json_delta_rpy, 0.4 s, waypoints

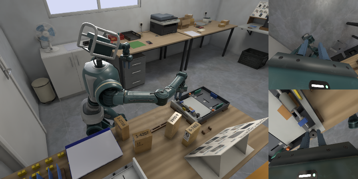R 595 -155 870, -1 0 -100, -98 18 1, 25. L 297 313 966, 0 0 -100, 76 -65 0, 35. Base. Camera -13 -940 1673, 23 76 -61, 95 -30 -2

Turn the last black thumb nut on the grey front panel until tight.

{"right": {"position": {"x": -0.1, "y": 0.0, "z": 0.1}, "rotation": {"roll": -0.1, "pitch": -0.5, "yaw": -53.9}, "grip": 0.00}, "left": {"position": {"x": 0.0, "y": 0.1, "z": 0.0}}, "base": {"forward": 0.0, "left": 0.1, "turn_left": 0.0}}
